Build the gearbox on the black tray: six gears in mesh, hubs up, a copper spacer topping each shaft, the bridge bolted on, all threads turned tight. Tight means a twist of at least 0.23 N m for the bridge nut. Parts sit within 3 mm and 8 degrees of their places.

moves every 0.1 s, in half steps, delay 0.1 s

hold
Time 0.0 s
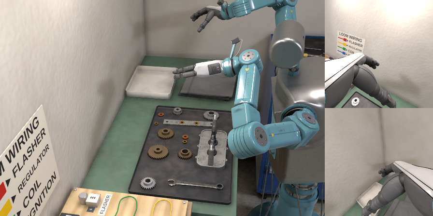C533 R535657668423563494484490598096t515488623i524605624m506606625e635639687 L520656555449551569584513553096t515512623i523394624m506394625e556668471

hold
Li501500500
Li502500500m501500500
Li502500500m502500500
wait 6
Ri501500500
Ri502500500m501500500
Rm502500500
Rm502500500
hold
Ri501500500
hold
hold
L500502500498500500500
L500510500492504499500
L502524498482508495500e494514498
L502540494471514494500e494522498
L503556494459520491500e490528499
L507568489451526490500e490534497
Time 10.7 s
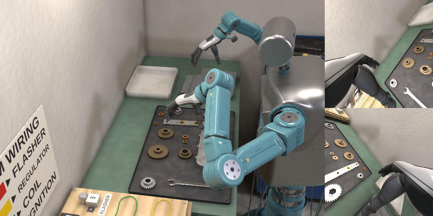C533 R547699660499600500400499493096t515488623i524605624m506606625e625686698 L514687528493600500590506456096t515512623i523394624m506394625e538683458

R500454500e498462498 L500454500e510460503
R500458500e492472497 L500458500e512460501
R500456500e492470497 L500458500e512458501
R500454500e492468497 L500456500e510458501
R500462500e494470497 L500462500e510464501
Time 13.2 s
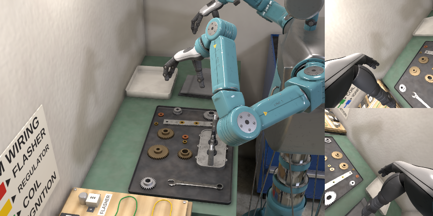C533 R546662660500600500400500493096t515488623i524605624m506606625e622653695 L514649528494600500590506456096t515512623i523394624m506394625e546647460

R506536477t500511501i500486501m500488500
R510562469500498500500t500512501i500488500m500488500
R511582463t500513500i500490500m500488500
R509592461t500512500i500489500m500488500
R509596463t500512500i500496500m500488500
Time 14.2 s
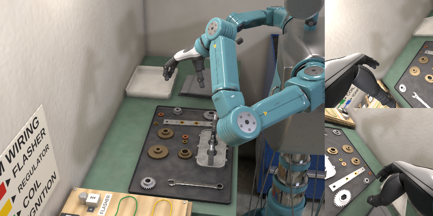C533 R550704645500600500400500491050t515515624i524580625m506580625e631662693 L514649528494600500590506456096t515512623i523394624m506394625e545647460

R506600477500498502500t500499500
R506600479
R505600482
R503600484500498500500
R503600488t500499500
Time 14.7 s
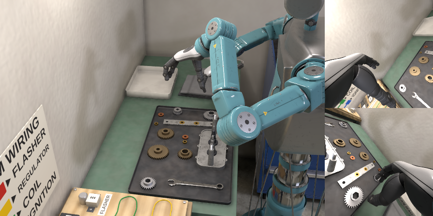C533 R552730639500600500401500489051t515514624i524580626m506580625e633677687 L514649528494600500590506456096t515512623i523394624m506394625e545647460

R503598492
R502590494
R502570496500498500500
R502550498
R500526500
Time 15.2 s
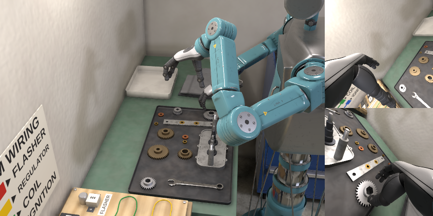C533 R552751638500600500401500488051t515514624i524580626m506580625e635687681 L514649528494600500590506456096t515512623i523394624m506394625e545647460

hold
R500500500
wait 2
R498520502t500506500i500494500m500494500
R498540502t500511500i500488500m500489500
R500538502t500512500i500488500m500488500
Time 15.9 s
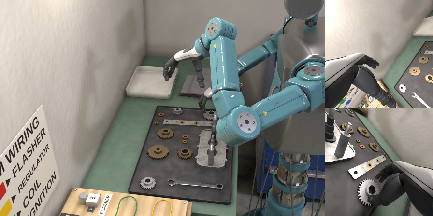C533 R552755638500600500401500488045t515516624i524577626m506577625e635689679 L514649528494600500590506456096t515512623i523394624m506394625e545647460

R500524502t500510500i500494500m500495500
Rt500497500i500495500m500495500
Rt501508498i499495498m500496498
Rt502518495i499491497m500492497
Rt503529491i499489496m500490495
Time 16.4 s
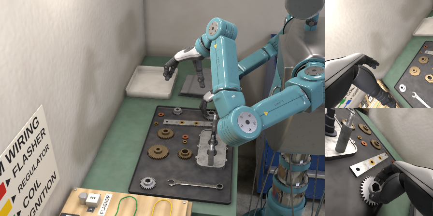C533 R552758638500600500401500488029t515522624i523565625m506566625e635690679 L514649528494600500590506456096t515512623i523394624m506394625e546647460

Rt502527492m500490496
Ri498489497m500490496
hold
Rm499489496
R502498500
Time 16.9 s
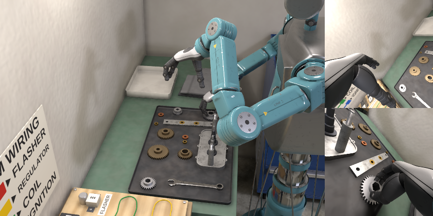C533 R552758638500600500401500488026t515525623i524565625m506566624e635690679 L514649528494600500590506456096t515512623i523394624m506394625e546647460

R502482500
R500456496t502522494i499489497m500490497
R497430486t502517495i499490497m501493497
R498412472500498502500t502520495i498489497m501491497
R494406456t502522494i498488497
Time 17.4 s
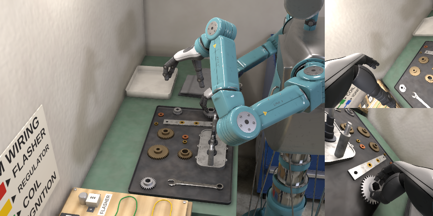C533 R552748636500600500401500488026t515525624i524566625m506566625e634687681 L514649528494600500590506456096t515512623i523394624m506394625e545647460

R493410440500498500500i498488496m500490496
R492420428e448526478
R491430418t502520494m500491496e437538465
R489438413500498500500t502519495i498489497
R488448407m500492497
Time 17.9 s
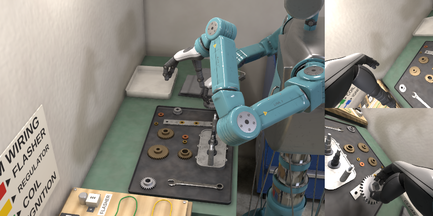C533 R550728619500600500401500487026t515525624i525566625m506566625e621694674 L514649528494600500590506456096t515512623i523394624m506394625e545647460

R490456402
R490464400i498490497
R490470398500498500500
R488480397t502518495
R487488395498498500500
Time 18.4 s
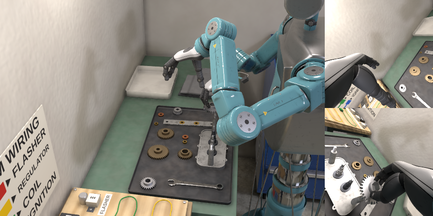C533 R547718594500600500401500485026t515525624i525566625m506566625e601704651 L514649528494600500590506456096t515512623i523394624m506394625e545647460

R489502395
R490518400500498500500e465508421
R491536418e485506443
R493548442e503508466
R499548468498498500500e513510487
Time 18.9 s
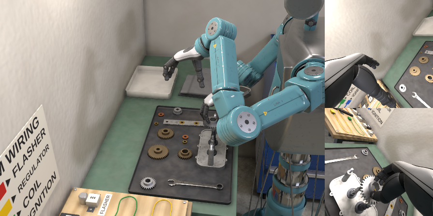C533 R544723569500600501401500484026t515525624i525566625m506566625e595707633 L514649528494600500590506456096t515512623i523394624m506394625e546647460

R501538488
R500520500
hold
hold
hold
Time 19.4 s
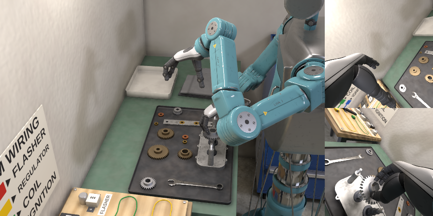C533 R544730566500600500401500484026t515525624i525566625m506566625e597708633 L514649528494600500590506456096t515512623i523394624m506394625e546647460

R502500502500508500500
R504506504500514500500t503518495
R504528504
R500552502
R500566502
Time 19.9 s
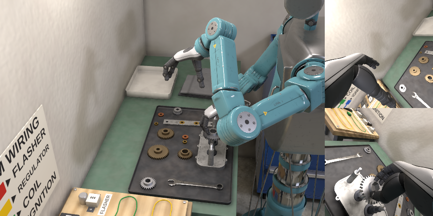C533 R545734567500600500401500490026t515525624i525566625m506566625e600709633 L514649528494600500590506456096t515512623i523394624m506394625e546647460

R500564500
R502550500
R500532500
R500516500
hold
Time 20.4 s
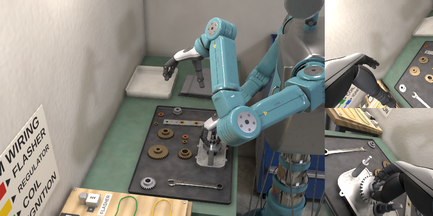C533 R545747567500600500401500490026t515525624i525566625m506566625e604711634 L514649528494600500590506456096t515512623i523394624m506394625e546647460

hold
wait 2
R500498500500498500500
R500502500
R500506500e497498508
R502510500
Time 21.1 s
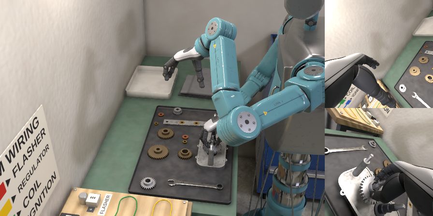C533 R545748567500600500401500489026t515525624i525566625m506566625e604711635 L514649528494600500590506456096t515512623i523394624m506394625e546647460

R500510500
R502510500
R502510500
R500510500t502519494i497489496
R500510500
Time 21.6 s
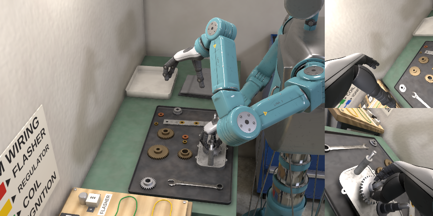C533 R545751567500600500401500489026t515525624i524566625m506566625e604711635 L514649528494600500590506456096t515512623i523394624m506394625e546647460

R500510500
R500510500t503523493i498487496m500490496
R500508500t503524492i498486496
hold
R500498500
Rt502524492
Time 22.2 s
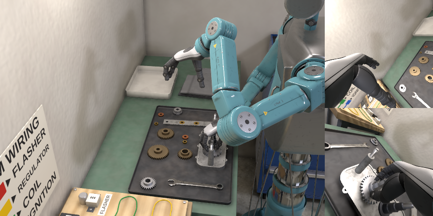C533 R545753567500600500401500489025t516526624i523566625m506566625e605711635 L514649528494600500590506456096t515512623i523394624m506394625e546647460

hold
hold
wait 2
R502498500t502521494i499487497m500491497 L501514516500502502500t500499500i500503501m500501500e500498500
Rt501510498i499494499m500496499 L503532532t500494501i500510501m500507500e498500502
Rt500499500i499500500m500500499 L504556548502504500500t500489501i500514501m500512500e495514510
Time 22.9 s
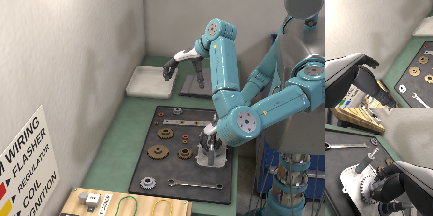C533 R545753567500600500401500489026t515525624i524567625m506566625e605711635 L514652531493600500589506456096t515510624i523399625m506396625e545647460

Rt500499500i499501500m500501500 L507576556502506498500t500485501i501512500m500512500
Rt500499500i500502500m500502500 L505590558500506498500t500487500i501511500m500512500
R500496500t500498500m500502500 L505594558500506498500t500488500i500511500m500512500
R500476500t500496500i500503500m500504500 L505596556502506500500t500494500i500504500m500511500
R498452502498500504500t500491500i500509500m500511500 L506598552502506502500t500495500i500504500m500505500
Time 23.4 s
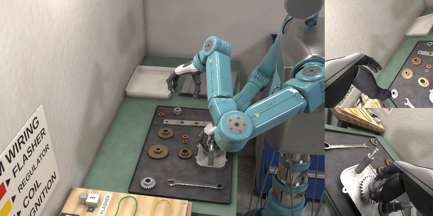C533 R545751567500600500401500489033t515522624i524570626m506570625e604711635 L515675546495600501587505451059t515491624i524417626m506416625e543658467

R495430516495500518500t500491500i500510500 L506600550505506508500t500499500i500501500m501500500
R489418535494502531500 L506602548505506512500t500492500i500505500m500502500
R482422554493502537500 L508604544505506516500t500499500i500501500m500502500
R475434566495502539500e518480575 L507604540507506517500t500495500i500503500m500503500
R468446577499502538500 L505604538508506519500t500501500i500499500m500501500
